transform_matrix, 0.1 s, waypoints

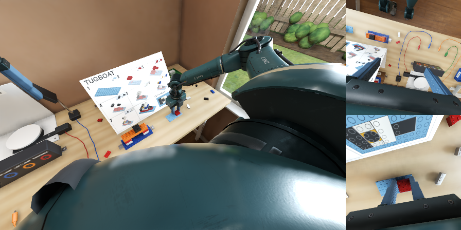R 427 -326 800, 0 0 -100, 1 -100 0, 31. L 425 143 1170, 0 0 -100, 0 100 0, 110. Base. Head -37 53. Camera 87 -44 1348, 47 -36 -80, -61 -79 0
right matrix: 1.000 0.008 -0.003 0.427 0.008 -1.000 -0.002 -0.326 -0.003 0.002 -1.000 0.800; gripper: 0.031
left matrix: -1.000 -0.002 0.000 0.425 -0.002 1.000 0.000 0.143 0.000 0.000 -1.000 1.170; gripper: 0.110
base: 0.000 0.000 0.000
head: -0.653 0.934

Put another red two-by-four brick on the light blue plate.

right matrix: 1.000 0.009 -0.016 0.427 0.009 -1.000 0.007 -0.327 -0.016 -0.007 -1.000 0.804; gripper: 0.001
left matrix: -1.000 -0.002 -0.001 0.426 -0.002 1.000 0.000 0.143 0.001 0.000 -1.000 1.170
head: -0.640 0.925
